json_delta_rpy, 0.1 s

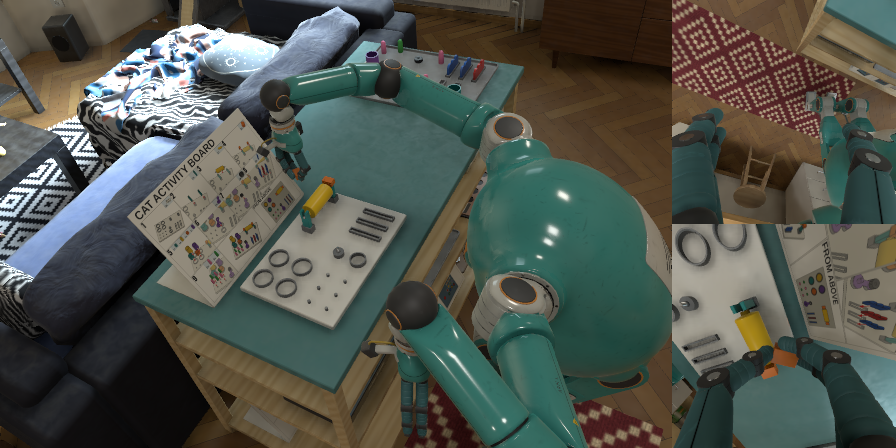R 605 -205 954, 0 -1 -100, 81 -59 0, 13, tips 0 -19 145, 12 2 144, -12 20 147. L 241 378 1007, 0 0 -100, 0 -100 0, 126, tips 0 75 145, 12 -74 147, -12 -74 147. Base. Camera 161 848 1923, 23 -65 -72, -97 -18 -14

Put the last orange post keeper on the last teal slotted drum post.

{"right": {"position": {"x": -4.8, "y": 14.7, "z": -0.4}, "rotation": {"roll": 0.1, "pitch": 0.0, "yaw": 5.8}, "grip": 0.00}}
